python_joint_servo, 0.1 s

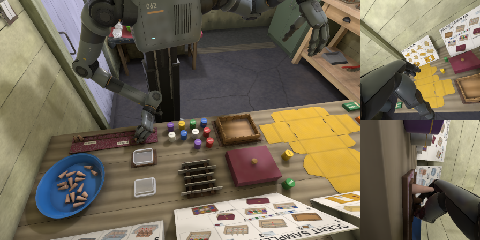R joints -15 38 -64 97 -71 -91 69, 305 -252 848, 27 -82 -51, 95 13 29, 2, tips 16 32 124, 24 58 125, 6 43 70, -13 40 63. L joints -25 60 57 126 -106 92 -167, 371 421 1226, 1 0 -100, -98 -17 -1, 96, tips 17 13 122, 29 -106 123, 6 -107 125, -18 -107 121. Torso joints 788. Base. Camera 796 -207 1551, -59 21 -78, 35 94 -1
right.servo_j([-0.269, 0.667, -1.120, 1.701, -1.235, -1.590, 1.198])
right.gripper.move(0.002)
right.move_thumb(0.016, 0.032, 0.124)
right.move_index(0.024, 0.058, 0.125)
right.move_middle(0.006, 0.043, 0.070)
right.move_ring(-0.013, 0.040, 0.063)
left.servo_j([-0.443, 1.044, 0.989, 2.205, -1.858, 1.601, -2.913])
left.gripper.move(0.096)
left.move_thumb(0.017, 0.013, 0.122)
left.move_index(0.029, -0.106, 0.123)
left.move_middle(0.006, -0.107, 0.125)
left.move_ring(-0.018, -0.107, 0.121)
torso.move(0.788)
base.move(0.000, 0.000, 0.000)

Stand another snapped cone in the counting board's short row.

right.servo_j([-0.269, 0.667, -1.119, 1.701, -1.234, -1.589, 1.199])
right.gripper.move(0.000)
right.move_thumb(0.017, 0.034, 0.123)
right.move_index(0.024, 0.056, 0.125)
right.move_middle(0.006, 0.043, 0.071)
